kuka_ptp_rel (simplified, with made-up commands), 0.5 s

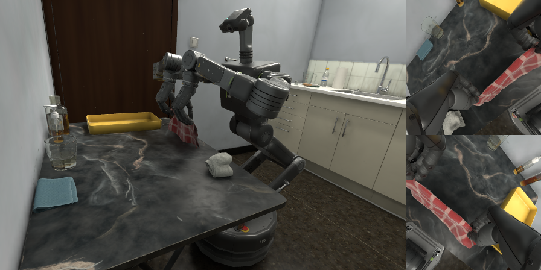R joints 100 28 -77 111 84 -99 73, 422 -54 861, -46 -7 -89, 87 14 -47, 0, tips 15 40 125, 21 52 126, 4 50 125, -13 47 121, -28 49 109. L joints 98 41 -72 116 85 -101 66, 426 131 873, -46 5 -89, -88 10 46, 0, tips 15 -41 125, 23 -52 126, 3 -51 126, -13 -47 121, -28 -49 109. Torso joints 156. Base. Camera 805 872 1103, -49 -81 -33, -87 49 8

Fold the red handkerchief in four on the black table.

R: PTP_REL {A1 -2.83, A2 -4.21, A3 -2.22, A4 -16.91, A5 -2.48, A6 2.98, A7 -12.51}
L: PTP_REL {A1 -1.87, A2 -5.97, A3 -4.23, A4 -18.22, A5 -2.65, A6 3.70, A7 -11.87}
SET_torso({t1 -0.9})
